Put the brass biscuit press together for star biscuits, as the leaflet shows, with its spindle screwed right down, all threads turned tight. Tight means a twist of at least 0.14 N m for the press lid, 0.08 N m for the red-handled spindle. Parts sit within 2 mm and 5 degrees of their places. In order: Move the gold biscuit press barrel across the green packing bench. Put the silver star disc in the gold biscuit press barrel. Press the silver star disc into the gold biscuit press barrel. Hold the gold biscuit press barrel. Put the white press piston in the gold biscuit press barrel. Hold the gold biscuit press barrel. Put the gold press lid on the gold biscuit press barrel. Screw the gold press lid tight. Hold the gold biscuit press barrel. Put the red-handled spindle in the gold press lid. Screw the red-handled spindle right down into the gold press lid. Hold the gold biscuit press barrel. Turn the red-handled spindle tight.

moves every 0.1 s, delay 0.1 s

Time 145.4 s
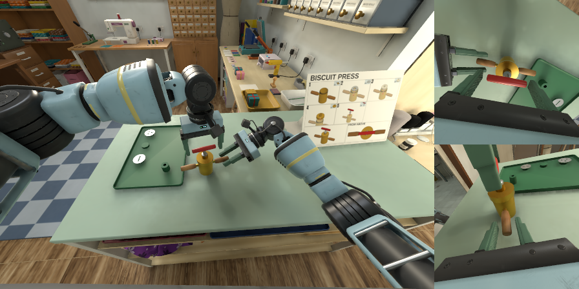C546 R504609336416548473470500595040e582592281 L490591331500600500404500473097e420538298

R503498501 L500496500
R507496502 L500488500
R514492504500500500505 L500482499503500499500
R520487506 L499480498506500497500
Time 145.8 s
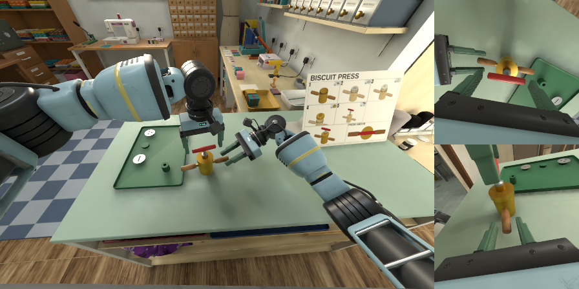C546 R506607337416548473469500595041e582591281 L490587331500600500404500474097e420537298

R524482508500500500515 L498482496510500495500
R526478508 L496485493514500493500
R522479507 L495488490517500492500
R515484505 L495491490517500492500e472495489
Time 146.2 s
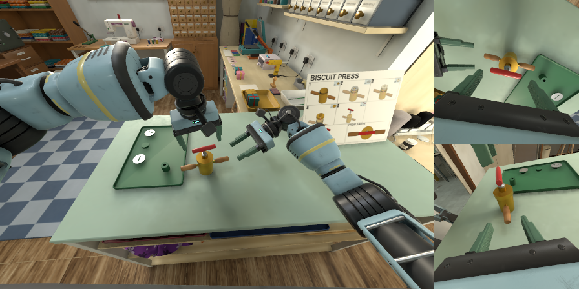C546 R516599340416548473469500595060e587587283 L489580329509598518404513475097e412533296

R507491502 L495493491517500492500
R503497501 L495494491517500492500
L495493489517500493500
L494493487516499493500
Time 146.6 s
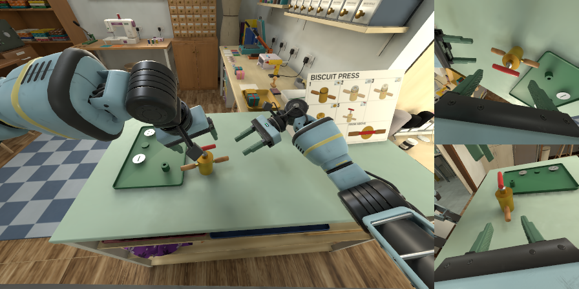C546 R519595341416548473469500595060e589584284 L486576324520588543407531481097e400532291

L494493487513500493500
R500500500 L494495488509500495500
L496497492506500498500
hold
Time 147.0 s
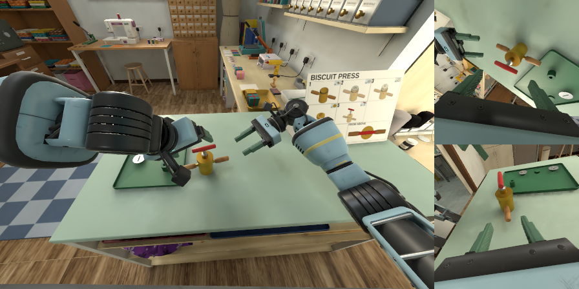C546 R519595341416548473469500595060e589584284 L484574319528577558410542487097e392534286

hold
hold
hold
hold
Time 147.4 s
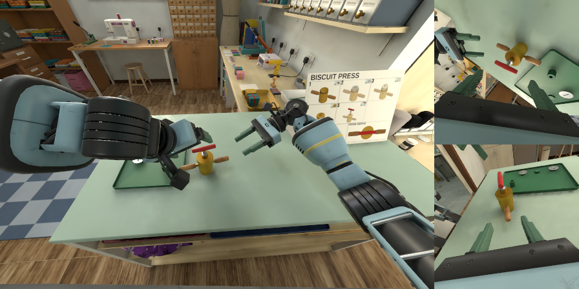C546 R519595341416548473469500595060e589584284 L484574318527576558410542488097e391534286

hold
hold
hold
hold
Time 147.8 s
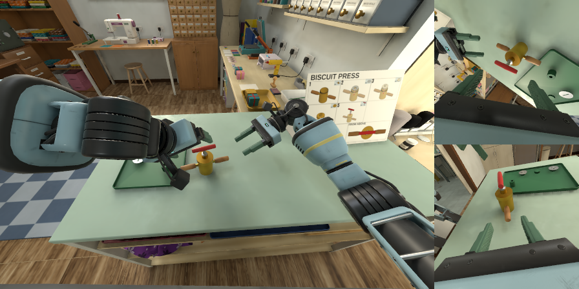C546 R519595341416548473469500595060e589584284 L484574319527576558410542488097e391534286

hold
hold
hold
hold
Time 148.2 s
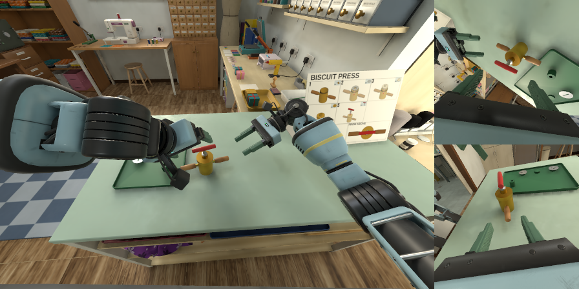C546 R519595341416548473469500595060e589584284 L484574319527576558410542488097e391534286

done
